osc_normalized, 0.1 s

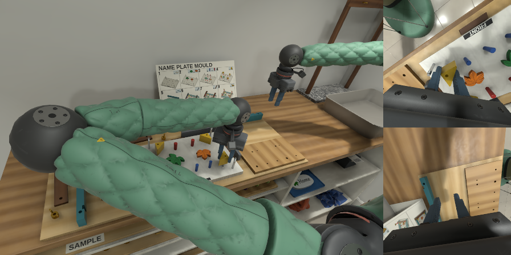R 683 -126 181, 0 0 -100, -100 -4 0, 33. L 505 201 79, 0 0 -100, 68 73 0, 28. Camera 26 570 647, 73 -33 -60, -35 -93 9

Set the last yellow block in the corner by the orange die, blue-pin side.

[0.000, 0.000, 0.000, 0.000, 0.000, 0.000, 0.40, -0.003, 0.002, -0.008, 0.000, 0.000, 0.000, 1.00]
